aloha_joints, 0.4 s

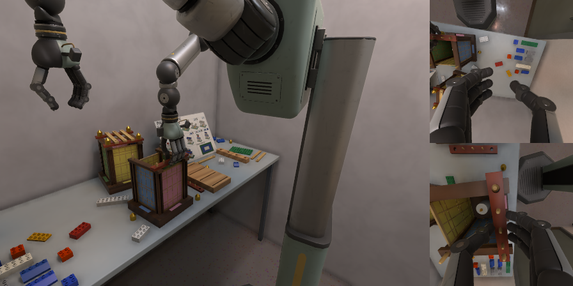R joints 96 2 -117 106 -64 -1 21, 395 26 252, 0 -2 -100, -99 15 0, 20, tips 0 -21 146, 23 16 147, 0 17 147, -23 18 146. L joints 137 49 -131 109 -77 26 45, 500 318 492, 1 -1 -100, 13 99 -1, 31, tips 0 25 145, 23 -23 147, 0 -23 147, -23 -24 147. Torso joints 914. Base. Camera -96 644 604, 42 -84 -34, -89 -46 4
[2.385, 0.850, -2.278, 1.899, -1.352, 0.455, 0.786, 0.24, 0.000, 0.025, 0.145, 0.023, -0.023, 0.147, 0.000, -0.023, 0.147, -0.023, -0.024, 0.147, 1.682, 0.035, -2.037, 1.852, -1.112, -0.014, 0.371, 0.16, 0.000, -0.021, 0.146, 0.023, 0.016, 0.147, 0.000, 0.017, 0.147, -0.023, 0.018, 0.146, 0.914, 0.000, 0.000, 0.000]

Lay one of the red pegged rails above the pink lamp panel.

[2.377, 0.850, -2.280, 1.899, -1.346, 0.449, 0.787, 0.24, 0.000, 0.026, 0.145, 0.023, -0.023, 0.147, 0.000, -0.023, 0.147, -0.023, -0.024, 0.147, 1.669, 0.030, -2.053, 1.841, -1.097, -0.026, 0.363, 0.04, 0.000, -0.014, 0.144, 0.023, 0.013, 0.146, 0.000, 0.014, 0.146, -0.023, 0.016, 0.145, 0.917, 0.000, 0.000, 0.000]
